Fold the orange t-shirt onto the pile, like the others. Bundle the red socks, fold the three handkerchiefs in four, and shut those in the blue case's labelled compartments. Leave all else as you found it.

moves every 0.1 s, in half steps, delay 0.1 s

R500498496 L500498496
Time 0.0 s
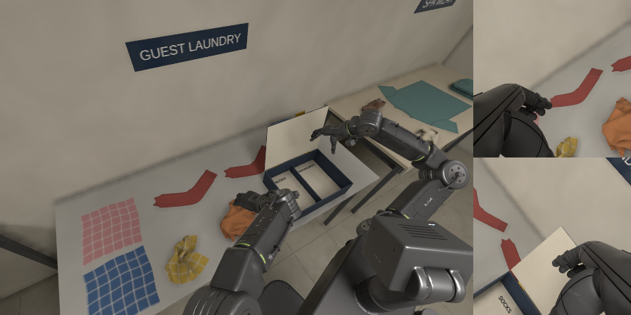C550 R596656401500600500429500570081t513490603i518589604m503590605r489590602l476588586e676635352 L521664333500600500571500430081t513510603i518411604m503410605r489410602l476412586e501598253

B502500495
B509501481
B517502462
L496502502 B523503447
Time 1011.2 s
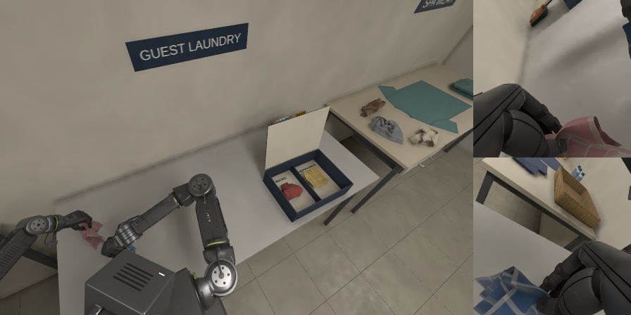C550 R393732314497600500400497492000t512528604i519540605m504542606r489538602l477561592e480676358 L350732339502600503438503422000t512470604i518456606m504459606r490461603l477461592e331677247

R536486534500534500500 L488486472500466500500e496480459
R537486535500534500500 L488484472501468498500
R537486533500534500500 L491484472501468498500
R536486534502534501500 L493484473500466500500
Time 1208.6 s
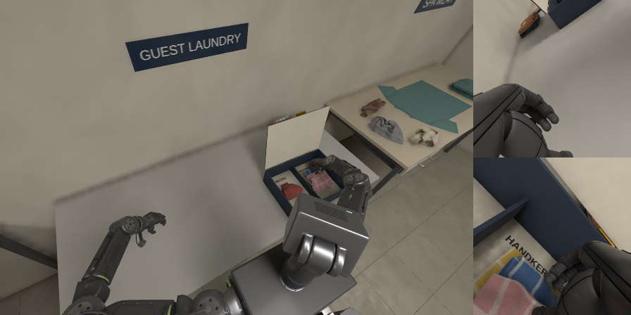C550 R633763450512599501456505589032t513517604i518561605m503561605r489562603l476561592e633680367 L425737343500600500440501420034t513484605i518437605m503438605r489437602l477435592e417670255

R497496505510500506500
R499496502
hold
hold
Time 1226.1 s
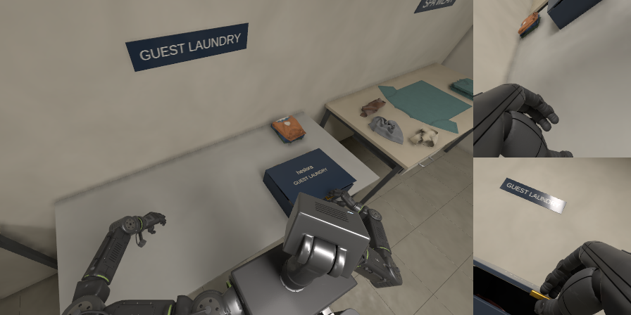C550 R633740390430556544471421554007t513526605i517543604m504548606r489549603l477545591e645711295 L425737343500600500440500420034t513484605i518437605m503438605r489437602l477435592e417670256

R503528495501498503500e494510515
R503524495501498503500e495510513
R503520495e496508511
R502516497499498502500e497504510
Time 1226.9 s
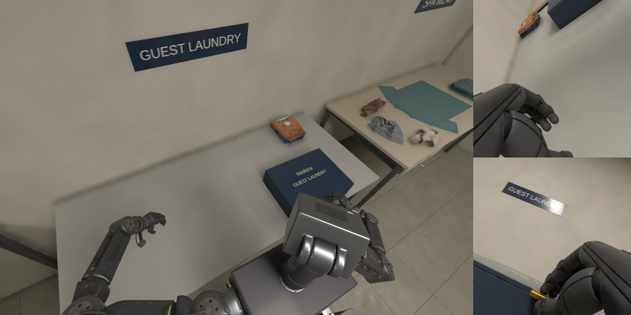C550 R633747389428553545472419552008t513526605i517543604m504549607r489551603l477546591e643714300 L425737342500600501440501420034t513484605i518437605m503438605r489437602l477435592e417670256

Rt501515496r500497499l500499500
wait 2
R501504498497500501500t501512496i500501500m500495497r500498499l499500500
Rt501502498i500508501m500502498r500504499l499506501
Rt501492499i500517501m500510499r500510500l499514501
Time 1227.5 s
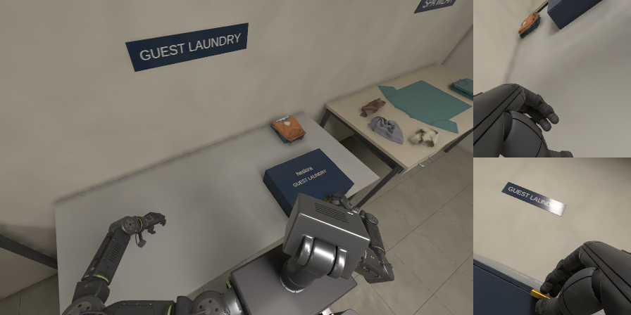C550 R633748389428553545473419551008t512527605i517544604m503551607r489552603l477548592e643714300 L425737342500600501440501420034t513484605i518437605m503438605r489437602l477435592e417670256

Rt501487499i500519501m500513499r500508500l500517500
Rt500486500m500512500r500510500
Rt500492500l501507499
Rt500497500m500502500
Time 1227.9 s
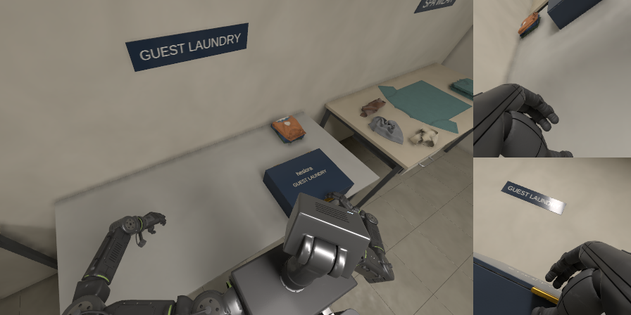C550 R634748389428553545473419552036t513515604i517563605m503564605r489562603l477565592e643714300 L425737343500600500440501420034t513484605i518437605m503438605r489437602l477435592e417670256

Rr500501500
hold
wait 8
R505496491t500497500i500503500m500503500r500503500l500503500 L501496494500498500500t500503500i500498501m500497500r500497500l500497500
R507494483t500492500i500509500m500509500r500509500l500509500 L504494489500496500500t500508500i500492501m500491500r500492500l500492500
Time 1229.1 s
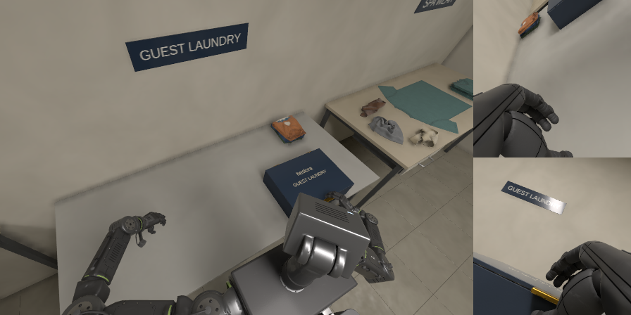C550 R634748389428553545473419552039t513514604i517565605m503565605r489565602l477567592e643714300 L425737342500600500440500420035t513484605i518437605m503437605r489437602l477435592e417670256

R511492477t500486500i500514500m500514500r500514500l500511499e511486485 L507490483500494500500t500513500i500487500m500486500r500486500l500489500
R514492471t500483500i500517500m500517500r500517500l500512497e513482482 L508488482503492499500t500517500i500483500m500483500r500484500l500488498
R517488471t500482499i500516499m500517500r500517500l500510496e515478481 L510484478503490499500t500518499i500483499m500482500r500485500l500488496
R518484469i500509500l500508496e517476475 L511482474503488499500t500515498i500487499m500486500r500487500l500489495
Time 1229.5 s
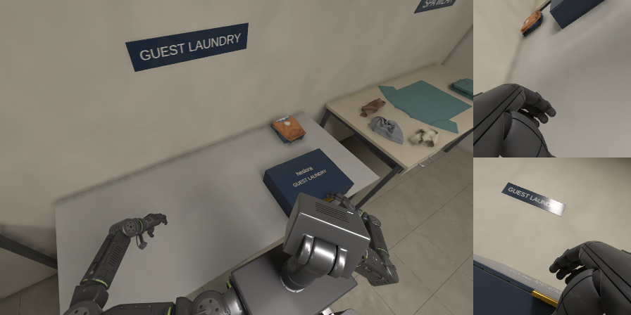C550 R636747385428553545473419552069t513499604i517581605m503580606r489581603l477579590e644712297 L426735340500600501443501418064t513499605i518422606m503422605r489422602l477423591e417669253

R520472470494502494500i500506499r500507499l499507496e524462463 L515476467504484498500i500492498r500490500l500492496
R519462472489506487500e530444448 L515470458506480497500l500495497
R518448473484510479500e534426441 L516462449507476495500
R515440474484512477500e535414439 L517458443507472495500
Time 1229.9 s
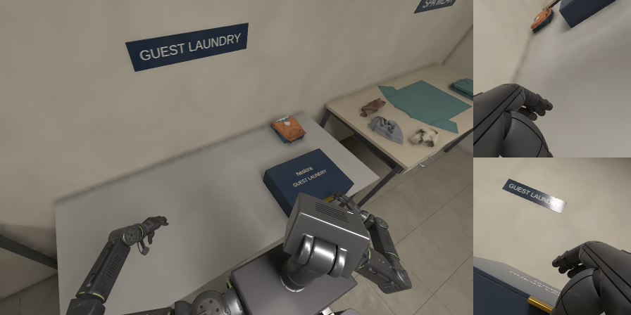C550 R639741380433561543469425558081t512489603i517589604m503589606r489590602l477585588e649703288 L429730333501600504454505412081t513510603i518414605m503411605r489410602l477414587e419666241

R513432478482512476500e532406445 L516454440507472495500i500497499l499498499
R512428484482512476500e529402454 L515454439509472496500
R512424491481510473500 L514454441509474496500
R509422496481510473500 L514454441509476496500
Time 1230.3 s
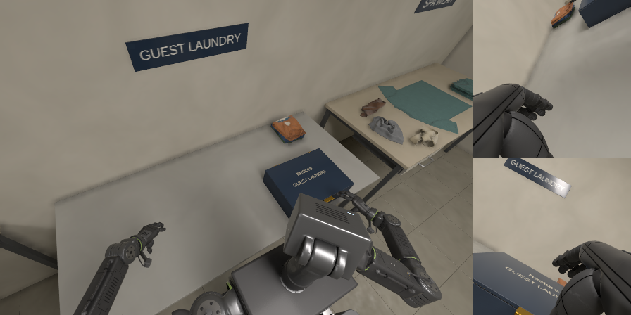C550 R642729376447575540463438569081t512489603i517589604m503589606r489590602l477585587e655685279 L431722323502599510470511405081t513511603i518412605m503411605r489409602l476412586e424663225

R507422500479510472500 L513456443509476496500
R504424500481510473500 L512458444509476496500
R503432502484508477500 L507462451506480497500e547496435
R503444502488506481500e501436494 L507468460505484499500e543500446
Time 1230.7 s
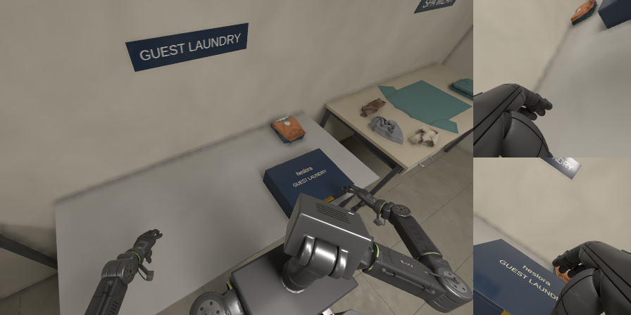C550 R644718376462586533458452577081t512489603i517589604m503589606r489590602l477585587e657671277 L433715314502599516483516403081t513511603i518412605m503411605r489409602l476412586e430661214

R502464504493504489500 L505480475
hold
hold
hold
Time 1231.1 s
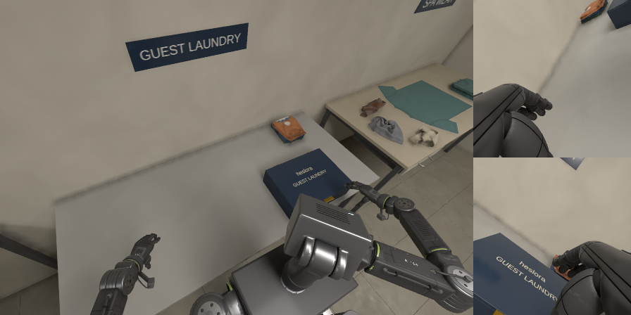C550 R644712376468590530457458580081t512489603i517589604m503589606r489590602l477585587e658662277 L434712310501598518488518402081t512511603i518412605m503411605r489409602l476412586e436661207

R500500500
hold
R500500500
R499502502 L497502501
hold
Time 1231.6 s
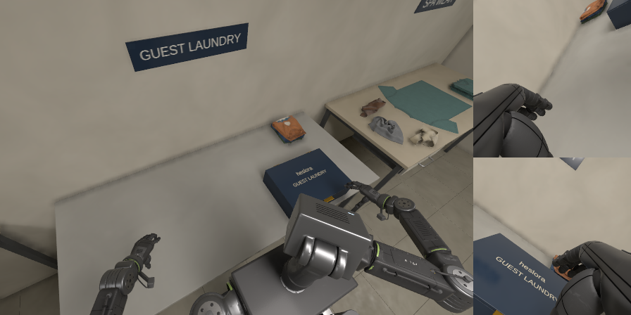C550 R644712376468590530457458580081t512489603i517589604m503589606r489590602l477585587e658662276 L434712310502598518488518402081t512511603i518412605m503411605r489409602l476412586e436661207

hold
hold
hold
hold
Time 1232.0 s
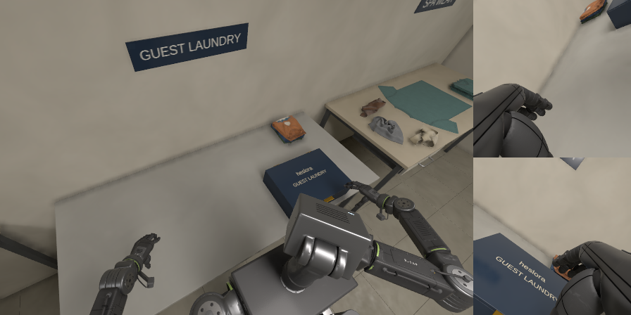C550 R644712376468590530457458580081t512489603i517589604m503589606r489590602l477585587e658662277 L434712310502598518488518402081t512511603i518412605m503411605r489409602l476412586e436661207

hold
hold
hold
hold
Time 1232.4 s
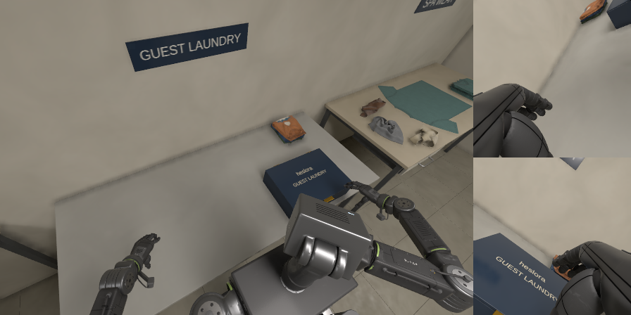C550 R644712376468590530457458580081t512489603i517589604m503589606r489590602l477585587e658662277 L434712310502598518488518402081t512511603i518412605m503411605r489409602l476412586e436661207

hold
hold
hold
hold
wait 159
done
